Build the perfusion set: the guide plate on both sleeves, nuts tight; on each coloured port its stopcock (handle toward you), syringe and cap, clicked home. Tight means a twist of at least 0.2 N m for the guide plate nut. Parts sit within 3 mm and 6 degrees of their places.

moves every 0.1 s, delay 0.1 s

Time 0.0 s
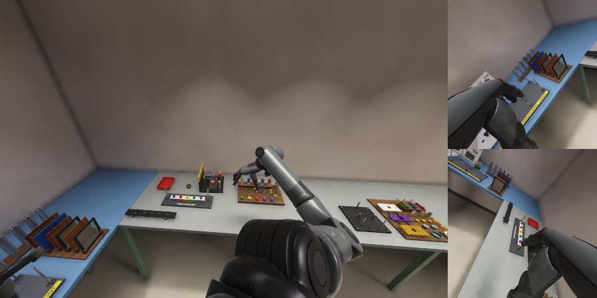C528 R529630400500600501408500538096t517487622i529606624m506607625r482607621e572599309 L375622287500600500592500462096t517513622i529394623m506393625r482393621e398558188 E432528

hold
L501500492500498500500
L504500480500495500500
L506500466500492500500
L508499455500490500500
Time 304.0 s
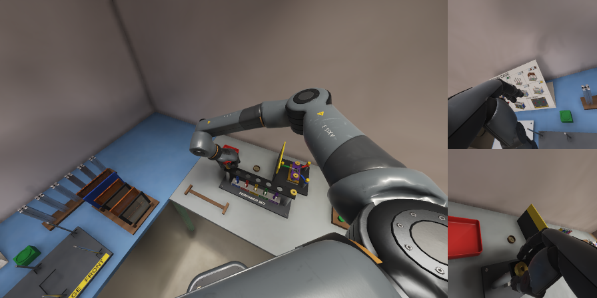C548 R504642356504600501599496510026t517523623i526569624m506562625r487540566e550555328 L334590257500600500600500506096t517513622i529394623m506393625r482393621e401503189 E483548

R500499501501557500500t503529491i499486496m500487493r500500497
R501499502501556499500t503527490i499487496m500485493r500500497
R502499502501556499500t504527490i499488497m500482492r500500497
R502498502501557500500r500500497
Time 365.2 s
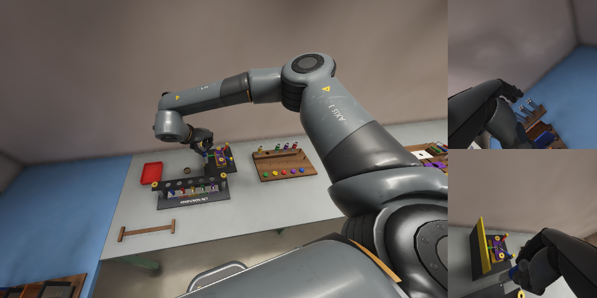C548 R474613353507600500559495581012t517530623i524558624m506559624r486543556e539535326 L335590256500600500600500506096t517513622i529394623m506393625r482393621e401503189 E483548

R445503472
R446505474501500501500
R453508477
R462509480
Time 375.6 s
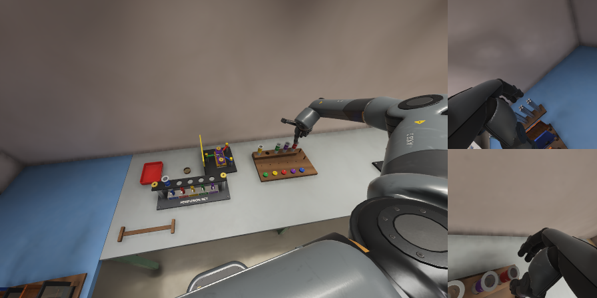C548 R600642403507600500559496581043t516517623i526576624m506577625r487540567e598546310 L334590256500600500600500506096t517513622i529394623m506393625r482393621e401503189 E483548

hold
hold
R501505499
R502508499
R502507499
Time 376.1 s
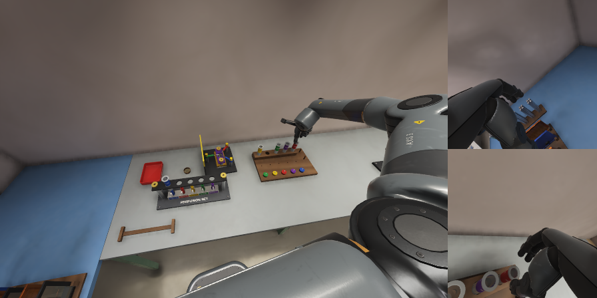C548 R600643403507600501559495581043t516517623i526576624m506577625r487540567e598547310 L335590256500600500600500506096t517513622i529394623m506393625r482393621e401503189 E483548

R501504499
R500502499
R499503500
R499508500
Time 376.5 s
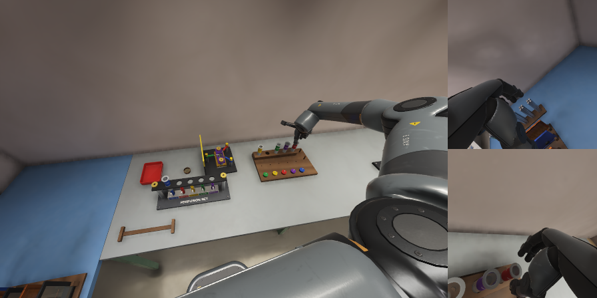C548 R601645403507600501559495581043t516517623i526576624m506577625r487540567e597548310 L334590256500600500600500506096t517513622i529394623m506393625r482393621e401503189 E483548

R500513500
R501515500
R501514500
R500509500
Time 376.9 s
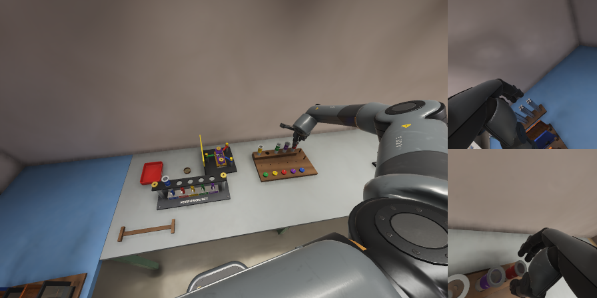C548 R601649403507600500559496581043t516517623i526576624m506577625r487540567e596551311 L335590256500600500600500506096t517513622i529394623m506393625r482393621e401503189 E483548

hold
hold
hold
Rt501505501i500496501m500495500
hold
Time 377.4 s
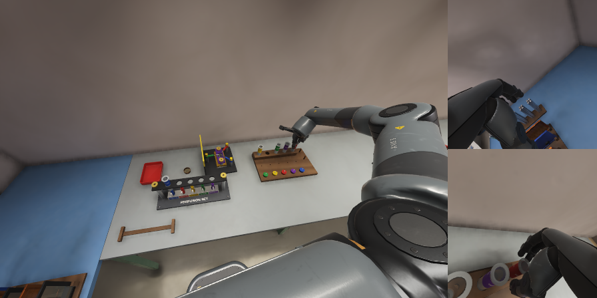C548 R601652403507600501559495581043t516517623i526576624m506577625r487540567e595552312 L335590256500600500600500506096t517513622i529394623m506393625r482393621e401503189 E483548

Ri500495500m500495500
Rt500505500i499493500m500495500
Rt500505500i499493500m500495500
Rt500506500i499494500m500495500
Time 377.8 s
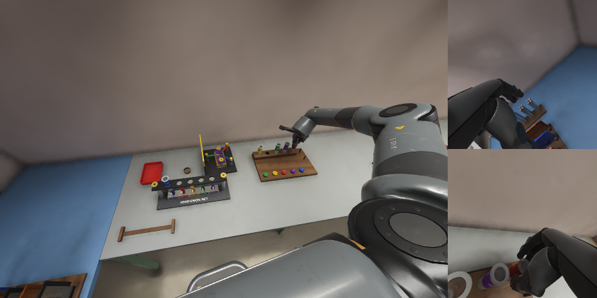C548 R601652403507600501559495581029t517523624i525569625m506569625r487540567e595552312 L334590256500600500600500506096t517513622i529394623m506393625r482393621e401503189 E483548

Rt500505500i499493500m500495500
Rt500505500i499493500m500495500
Rt500505500i499493500m500495500
Rt500501500i500497500m500495500
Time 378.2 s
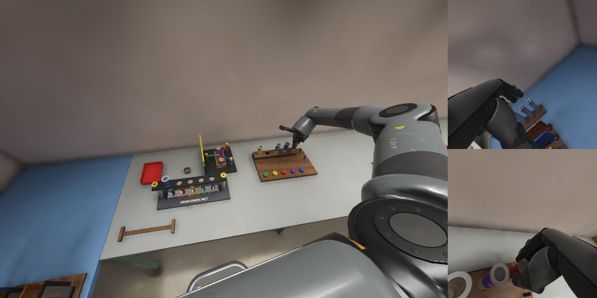C548 R601652403507600501559495581017t517529624i525561626m506563625r487540567e595552312 L334590256500600500600500506096t517513622i529394623m506393625r482393621e401503189 E483548

Rt500503499i500496499m500499500
Rt501516495i499491497m500494497r500500499
Rt503530489i499485494m500488494r500500497
Rt505537483i498480491m500484491
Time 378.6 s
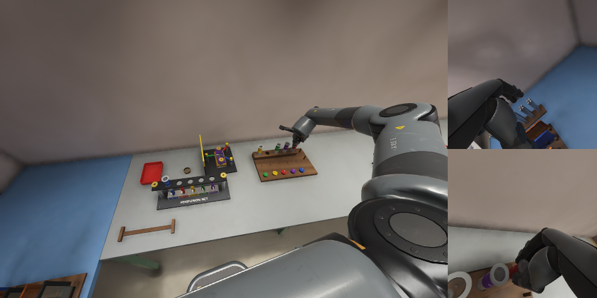C548 R601652403507600501559495581013t516530624i525559625m506561625r487540566e595552312 L334590256500600500600500506096t517513622i529394623m506393625r482393621e401503189 E483548

R500494500t505535484r500500497
R500483500t505532486i499482492m500485492r500500497
R499469499t504524491i499486495m500488495r500500497
R496458498r500500497
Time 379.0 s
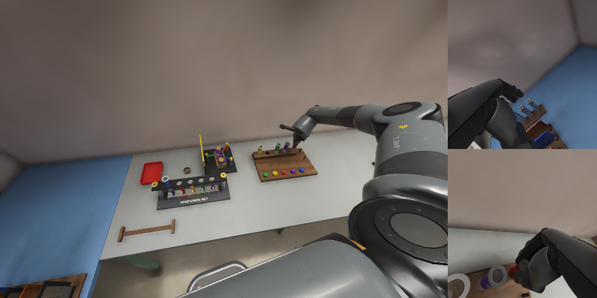C548 R601649403507600501559495581011t516532623i525558625m506561624r487540562e596550311 L334590256500600500600500506096t517513622i529394623m506393625r482393621e401503189 E483548

R490451496t504525491r500500497
R480448492t504528489i499483493m500486493
R468451487t505531486i499482492m500485492r500501498e508471486
R458458482t505534484i498480491m500483491e505476489
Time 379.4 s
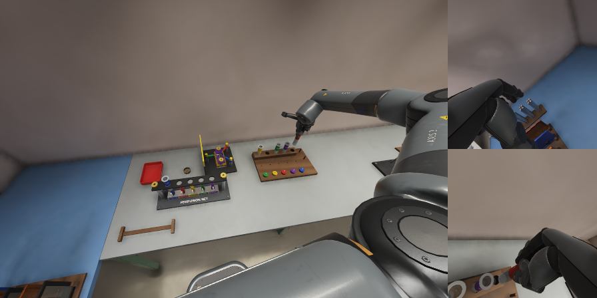C548 R596629401507600501559495581012t516532623i525559625m506562625r487540559e602539305 L334590256500600500600500506096t517513622i529394623m506393625r482393621e401503189 E483548

R451468479r500501499
R447478477r500501499
R444487476r500501499
R442494475
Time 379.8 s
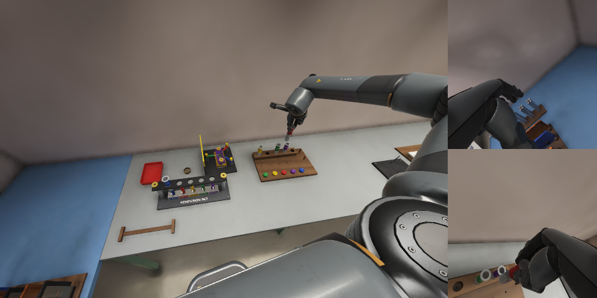C548 R574614391507600502559494581011t516532623i525558625m506561624r487542557e602531302 L335591256500600500600500506096t517513622i529394623m506393625r482393621e401503189 E483548

R442498474
R442499475
R442500475e476498521
R443501475
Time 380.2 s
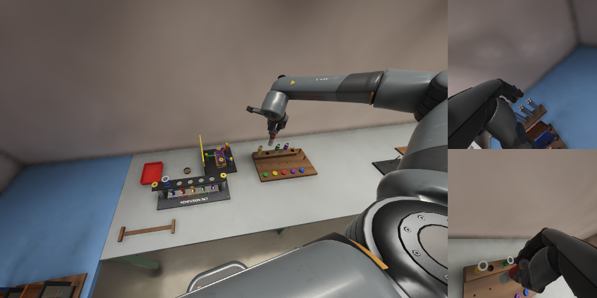C548 R549613380507600501559495581011t516532623i525558625m506562624r487542557e595531309 L335591256500600500600500506096t517513622i529394623m506393625r482393621e401503189 E483548

R443500475
R442499474
R443500474500499499500
R443500475
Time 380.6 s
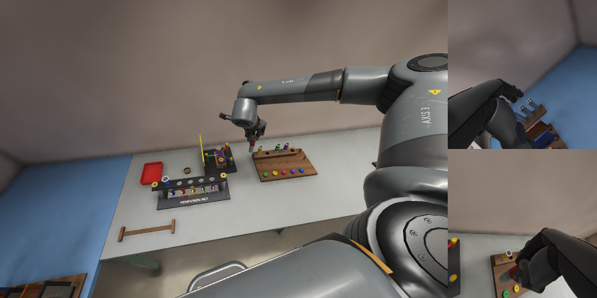C548 R524613368507600501559495581011t516532623i525558625m506562624r487542557e581532319 L335591256500600500600500506096t517513622i529394623m506393625r482393621e401503189 E483548

R443500475
R443499475
R443499475
R442500475
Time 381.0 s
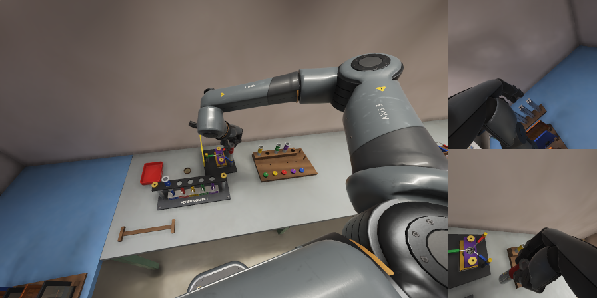C548 R499613357507600501558495581011t516532623i525558625m506562624r487542557e561535326 L335591256500600500600500506096t517513622i529394623m506393625r482393621e401503189 E483548

R443501475
R443501475
R443502475
R445504475e444508491
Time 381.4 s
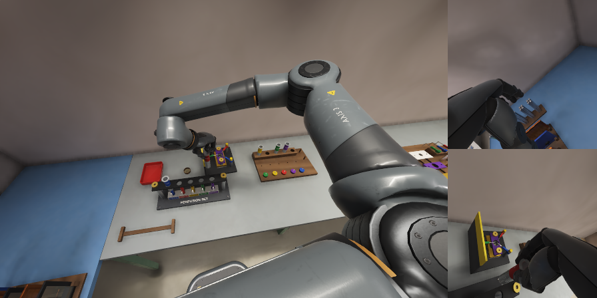C548 R474613346507600500559495581011t516532623i525558625m506562624r487542557e537539327 L335591256500600500600500506096t517513622i529394623m506393625r482393621e401503189 E483548

R449506477e447501486
R457509481e454501484
R467511486501499501500
R479511491
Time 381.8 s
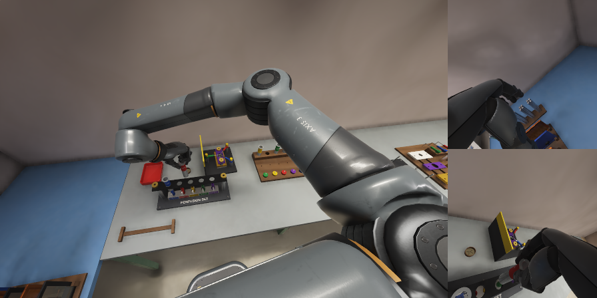C548 R454616337508600500559495581011t516532623i525558625m506562624r487542557e517541321 L335591256500600500600500506096t517513622i529394623m506393625r482393621e401503189 E483548

R489509495t506533485r500501500
hold
R500501500
hold
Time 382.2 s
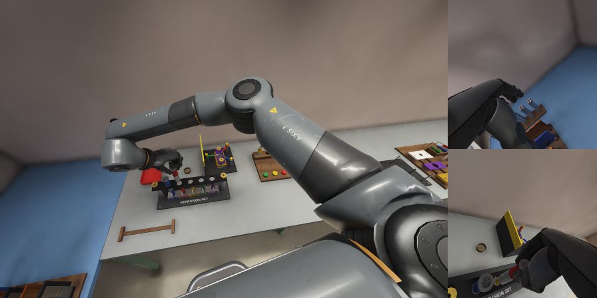C548 R449619335507600501558495581011t517532623i525559625m506561624r486543557e514543319 L335590256500600500600500506096t517513622i529394623m506393625r482393621e401503189 E483548

hold
R500505501501500500500
R499510501
R499512500501500499500
